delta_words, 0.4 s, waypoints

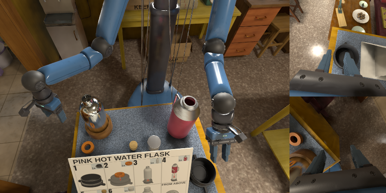R -392 684 366, -4 99 -9, -93 0 36, 70. L 305 658 177, 7 77 -64, -99 0 -12, 37. Base. Camera 797, 2 82 58, 100 -2 0

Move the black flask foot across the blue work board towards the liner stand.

R down 1 L right 4 down 81 near 23 tipaway 0 B500500500
